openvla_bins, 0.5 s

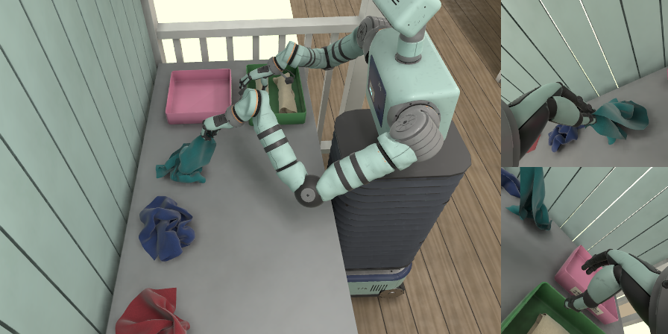R 7 -276 1453, -24 63 74, -97 -14 -20, 58, tips 13 4 105, 18 74 106, 4 75 106. L -125 -98 1221, -25 44 86, 94 -12 33, 0, tips 13 -31 106, 21 -39 104, 4 -42 106. Base. Camera 1067, -2 -65 -76

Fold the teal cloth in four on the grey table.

128 128 128 128 128 128 183 128 128 128 128 128 128 128 128 128 144 99 82 101 133 148 1 127 131 129 128 126 129 128 128 128 128 128 128
